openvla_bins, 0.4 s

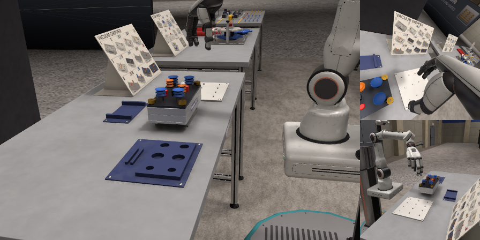R 79 -296 1379, 4 93 36, -44 -30 84, 90, tips 21 11 176, 34 122 178, 8 122 178, -14 57 93, -31 56 84. Base. Camera 468, -4 -93 -37

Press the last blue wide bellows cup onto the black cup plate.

134 131 140 128 128 127 169 128 128 128 128 128 128 128 128 128 128 128 128 129 127 128 128 128 128
